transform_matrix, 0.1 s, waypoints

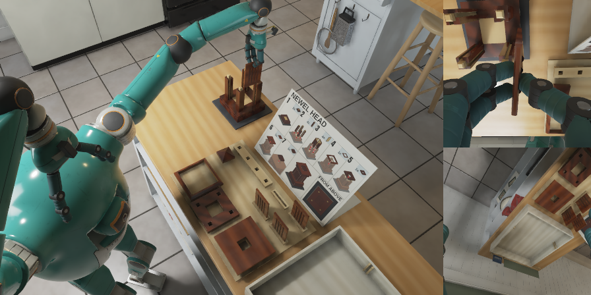R 209 -54 566, 26 0 -96, 0 100 0, 126, tips 0 -75 146, 12 74 147, -12 74 147. L 354 714 318, -3 3 -100, 71 -70 -4, 0, tips 0 8 145, 12 -9 147, -12 -9 146. Base. Camera 599 -312 1194, -21 56 -80, 94 34 0
right matrix: -0.965 0.001 0.263 0.209 0.002 1.000 0.004 -0.054 -0.263 0.004 -0.965 0.566; gripper: 0.126; thumb: 0.000 -0.075 0.146; index: 0.012 0.074 0.147; middle: -0.012 0.074 0.147
left matrix: 0.700 0.714 -0.028 0.354 0.714 -0.699 0.026 0.714 0.000 -0.038 -0.999 0.318; gripper: 0.000; thumb: 0.000 0.008 0.145; index: 0.012 -0.009 0.147; middle: -0.012 -0.009 0.146
base: 0.000 0.000 0.000

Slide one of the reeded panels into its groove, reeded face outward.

right matrix: -0.965 0.001 0.263 0.210 0.002 1.000 0.003 -0.054 -0.263 0.004 -0.965 0.565
left matrix: 0.636 0.771 -0.034 0.341 0.771 -0.636 0.032 0.735 0.003 -0.047 -0.999 0.319; thumb: 0.000 -0.016 0.131; index: 0.012 0.012 0.137; middle: -0.012 0.010 0.137
